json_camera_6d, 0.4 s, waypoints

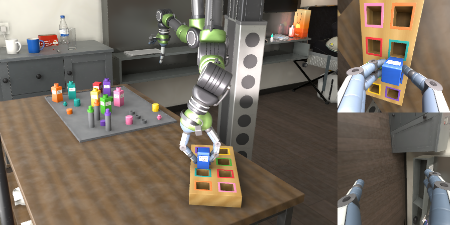R -74 -363 2192, -34 52 78, -39 -84 39, 126, tips 0 -75 146, 12 74 147, -12 74 147. L 100 129 1075, 20 93 32, -98 17 13, 30, tips 0 24 145, 12 -23 146, -12 -23 147. Base. Camera 574, 2 -93 -36
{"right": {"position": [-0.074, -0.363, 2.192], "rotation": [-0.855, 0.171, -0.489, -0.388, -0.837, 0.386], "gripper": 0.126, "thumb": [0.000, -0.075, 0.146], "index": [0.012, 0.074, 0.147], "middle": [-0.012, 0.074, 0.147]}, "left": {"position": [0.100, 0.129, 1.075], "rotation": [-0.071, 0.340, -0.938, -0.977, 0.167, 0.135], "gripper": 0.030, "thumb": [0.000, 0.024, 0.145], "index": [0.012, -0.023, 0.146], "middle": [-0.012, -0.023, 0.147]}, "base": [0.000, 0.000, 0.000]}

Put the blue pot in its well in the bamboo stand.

{"right": {"position": [-0.074, -0.363, 2.193], "rotation": [-0.851, 0.176, -0.495, -0.396, -0.834, 0.383], "gripper": 0.126, "thumb": [0.000, -0.075, 0.146], "index": [0.012, 0.074, 0.147], "middle": [-0.012, 0.074, 0.147]}, "left": {"position": [0.100, 0.129, 1.075], "rotation": [-0.071, 0.344, -0.936, -0.978, 0.159, 0.133], "gripper": 0.039, "thumb": [0.000, 0.029, 0.145], "index": [0.012, -0.028, 0.147], "middle": [-0.012, -0.028, 0.147]}, "base": [0.000, 0.000, -0.001]}
